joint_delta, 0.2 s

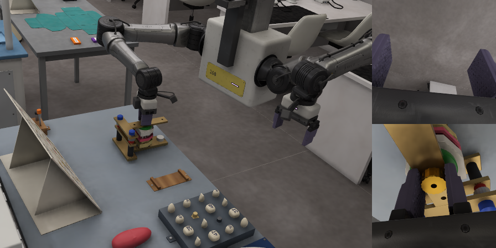R joints 94 29 -101 117 -92 80 109, 428 -72 125, 1 0 -100, 37 93 0, 27. L joints 13 132 -13 117 128 -76 12, 333 474 346, 0 0 -100, 0 -100 0, 94. Torso joints 340. Base. Camera 1303 960 948, -62 -58 -52, -73 67 13

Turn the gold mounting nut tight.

R496503500500500497522473 L501500499500500500500500 B500500500
